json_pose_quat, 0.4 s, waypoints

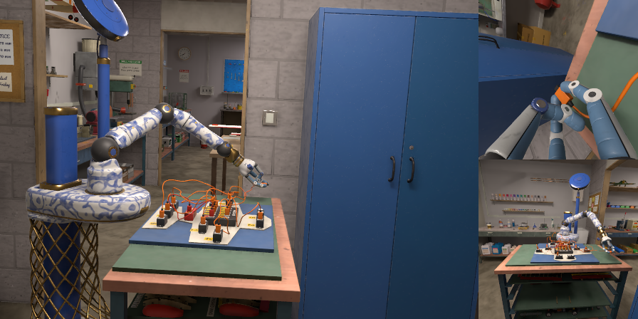R 592 509 110, 73 29 -61, -65 4 -76, 22, tips 0 28 103, 15 4 148, -13 3 148. Base. Camera 1230 -1572 555, -34 93 -15, 93 35 4
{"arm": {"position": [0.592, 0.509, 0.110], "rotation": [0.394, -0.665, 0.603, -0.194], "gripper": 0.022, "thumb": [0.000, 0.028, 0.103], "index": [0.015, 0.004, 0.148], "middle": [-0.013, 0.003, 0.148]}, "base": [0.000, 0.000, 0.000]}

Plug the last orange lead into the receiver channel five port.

{"arm": {"position": [0.590, 0.564, 0.053], "rotation": [0.404, -0.687, 0.527, -0.297], "gripper": 0.007, "index": [0.000, 0.001, 0.142], "middle": [0.002, 0.001, 0.142]}}
